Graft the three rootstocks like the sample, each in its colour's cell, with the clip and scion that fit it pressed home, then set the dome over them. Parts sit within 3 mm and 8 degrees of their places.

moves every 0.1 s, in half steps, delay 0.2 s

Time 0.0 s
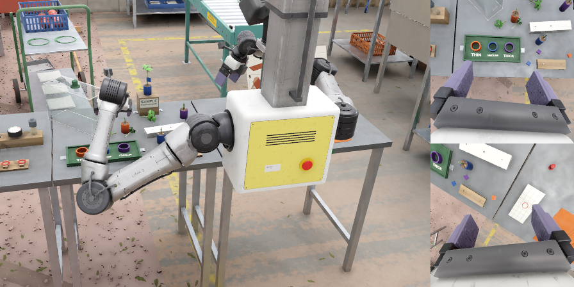C532 R522695690462592509557516581094e616682691 L423696618484571568599507516094e421731543

hold
R500498500 L500498500
R500490500e500490500 L500490500e500490500
R500482500e500480500 L500482500e500482500
R500474500e500472500 L500474500e501472499
R500466500e500466500 L500466500e500466500
R500456500e500458500 L500456500e497456503
R500450500e497456500 L500450500e494450502
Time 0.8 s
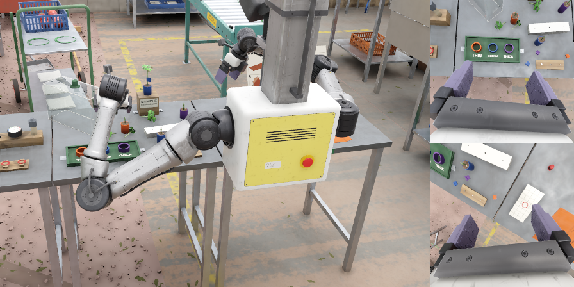C532 R522691690462592509557516581094e616676691 L423691618484571568599507515094e421725543

R500452500e497456500 L500452500e496452501
R500458500e500458500 L500458500e500460500
R500458500e500458500 L500460500e500460500
R500460500e500460500 L500462500e500462500
R500464500e500464500 L499464501e501464499
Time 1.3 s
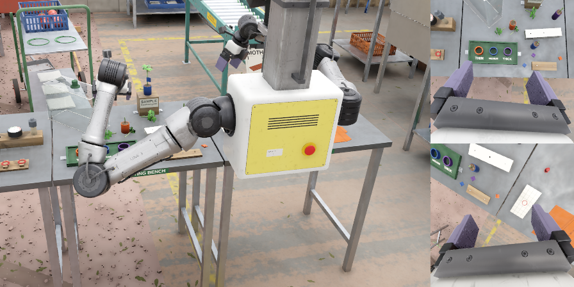C532 R522678690461592509557516581094e615664691 L423678618484571568599507515094e420712543

R500462500e500462500 L500462500e501462499
R500462500e500460500 L500462500e501462499
R500460500e500458500 L500460500e500460500
R500462500e500460500 L500460500e500460500
R500458500e500460500 L500458500e499458501
